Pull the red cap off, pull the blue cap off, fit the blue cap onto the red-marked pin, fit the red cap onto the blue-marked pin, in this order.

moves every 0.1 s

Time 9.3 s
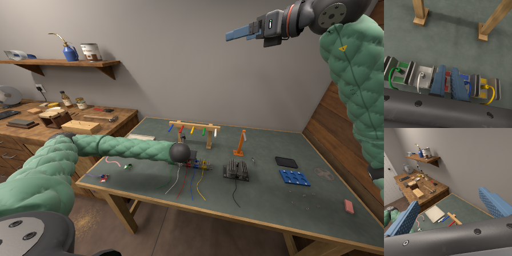C533 R538498378434519573573496568110e651581306 L496639386514572568598500480011e363594353

L500505499
L500504499
L500503499
L501501498
hold
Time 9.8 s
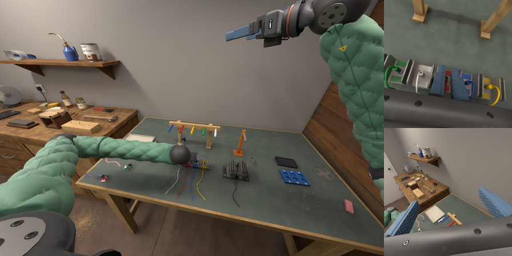C533 R538499378434519573573496568110e651581306 L496641386514572568598500480011e363595353

hold
hold
L500501499
L500504499
L500507499
L500508499
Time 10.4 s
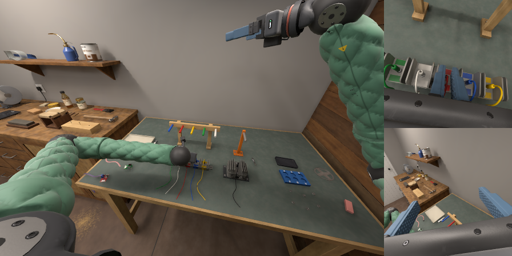C533 R538499378434519573573496568110e651581306 L496644386514572568598500480011e363596352

L500507499e502502501
L501505498e503501502
L501503499
L500502499
hold
